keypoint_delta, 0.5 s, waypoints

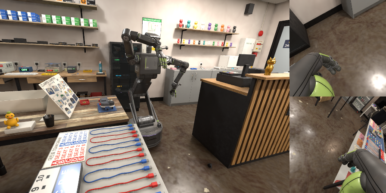R 171 137 1294, 0 100 0, 41 0 -91, 96, tips 15 -12 123, 21 106 124, 4 106 125, -13 107 122, -28 104 102. L 475 635 1937, 28 96 -7, 25 -14 -96, 60, tips 15 -9 124, 23 -84 126, 7 -84 125, -10 -40 66, -22 -39 60. Base. Camera 1244, 1 32 95, 100 -4 0

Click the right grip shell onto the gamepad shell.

R500501498501500500501500500 L500500499501499496499500504t500500500i500500500m500500500r500500500l500500500 B591509500
